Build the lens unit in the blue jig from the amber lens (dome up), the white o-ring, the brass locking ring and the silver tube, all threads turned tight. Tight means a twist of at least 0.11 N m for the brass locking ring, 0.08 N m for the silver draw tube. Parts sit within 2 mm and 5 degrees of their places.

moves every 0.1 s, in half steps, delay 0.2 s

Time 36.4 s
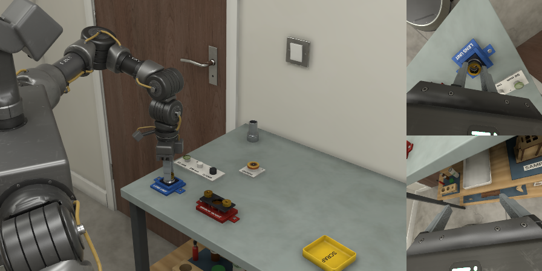C527 R523733476523568570579529446110e478706375 L474710591500600500516500599029e425618618

L500506500500620500500
L500506500500622500500
L500506500500622500500
L498506499500624500500e504490498
L498506499500622500500
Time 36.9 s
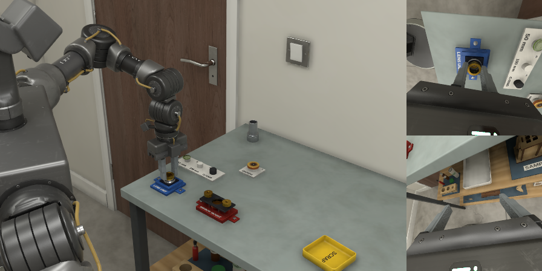C527 R523733476523568570579529446110e478706375 L474710591500600500590500543029e426616617

L498506499500622500500
L498506499500622500500
L498506499500624500500e505492496
L500506500499622502500
L500504500499620502500
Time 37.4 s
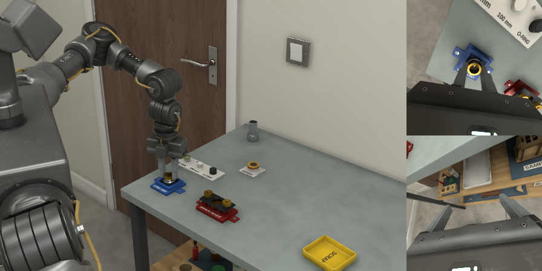C527 R523733476523568570579529446110e478706375 L474710591501600501582500443029e426614617

L500504500500622500500
L500504500500622500500
L500504500500622500500
L500504500500622500500
L500504500500622500500
